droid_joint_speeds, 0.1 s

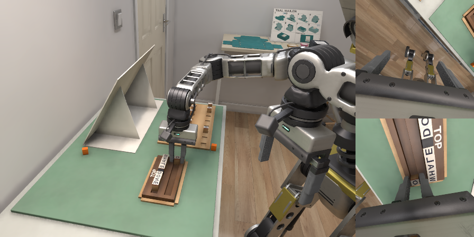R joints 75 44 -80 96 -101 90 -9, 468 -204 41, 0 0 -100, 87 -50 0, 23. L joints 109 40 -86 110 -70 100 -108, 381 135 237, 0 0 -100, 0 -100 0, 110. Torso joints 417. Base. Camera 703 431 570, -30 -82 -49, -95 32 3

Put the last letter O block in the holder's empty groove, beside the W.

[0.00, 0.00, 0.00, 0.00, 0.00, 0.00, 0.00, 0.74, 0.00, 0.00, 0.00, 0.00, 0.00, 0.00, 0.00, 0.00, 0.000, 0.000, 0.000, 0.00]
